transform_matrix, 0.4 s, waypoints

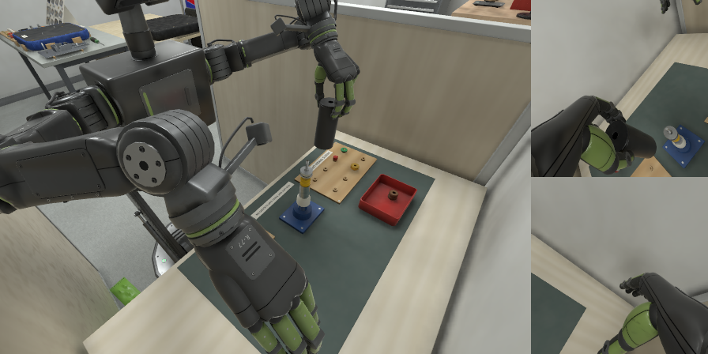R 653 -244 310, 0 0 -100, 100 0 0, 96, tips 15 -12 123, 21 106 124, 4 106 125, -13 107 122, -28 104 102. L 487 177 342, 2 0 -100, -94 33 -2, 42, tips 14 -17 124, 24 -73 125, 6 -75 125, -11 -43 56, -22 -42 51. Base. Camera 739 -344 645, -49 55 -68, 77 64 -3
right matrix: 0.000 1.000 -0.003 0.653 1.000 0.000 -0.001 -0.244 -0.001 -0.003 -1.000 0.310; gripper: 0.096; thumb: 0.015 -0.012 0.123; index: 0.021 0.106 0.124; middle: 0.004 0.106 0.125; ring: -0.013 0.107 0.122; little: -0.028 0.104 0.102
left matrix: -0.326 -0.945 0.025 0.487 -0.945 0.326 -0.005 0.177 -0.004 -0.025 -1.000 0.342; gripper: 0.042; thumb: 0.014 -0.017 0.124; index: 0.024 -0.073 0.125; middle: 0.006 -0.075 0.125; ring: -0.011 -0.043 0.056; little: -0.022 -0.042 0.051
base: 0.000 0.000 0.000

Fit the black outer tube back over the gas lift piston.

right matrix: 0.000 1.000 -0.002 0.654 1.000 0.000 0.000 -0.245 0.000 -0.002 -1.000 0.310
left matrix: -0.327 -0.945 0.025 0.481 -0.945 0.327 -0.006 0.114 -0.002 -0.026 -1.000 0.348; gripper: 0.028; thumb: 0.015 -0.039 0.120; index: 0.023 -0.064 0.123; middle: 0.006 -0.064 0.122
